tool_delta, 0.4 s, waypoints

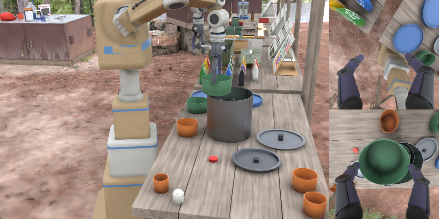R 200 441 1499, -1 100 0, 30 0 95, 114, tips 0 -65 147, 0 66 148. L 178 469 2150, 0 100 0, 39 0 -92, 99, tips 0 58 146, 0 -57 147. Base. Camera 722, -1 36 93, 100 3 0

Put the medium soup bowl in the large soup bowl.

R453566497499499500486t500529502i500456500 L500499500500500500501t500500500i500500500 B500500500
